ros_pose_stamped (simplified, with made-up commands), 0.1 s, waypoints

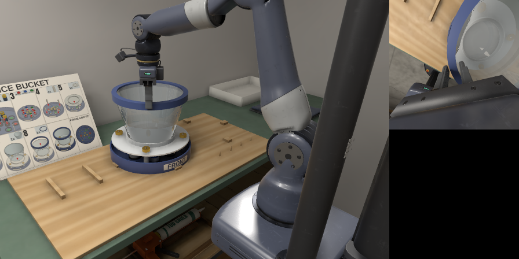R 516 87 256, 0 0 -100, 79 -61 0, 27. Base. Camera -206 607 583, 64 -64 -42, -69 -72 4
pose: {position: {x: 0.5156, y: 0.0867, z: 0.2562}, orientation: {x: -0.898, y: -0.439, z: 0.001, w: 0.001}}
gripper: {position: 0.0272}
base: {forward: 0.0000, left: 0.0000, turn_left: 0.000}

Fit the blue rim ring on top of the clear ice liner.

pose: {position: {x: 0.5159, y: 0.0874, z: 0.3193}, orientation: {x: -0.898, y: -0.439, z: 0.002, w: 0.001}}
base: {forward: 0.0006, left: -0.0007, turn_left: 0.000}
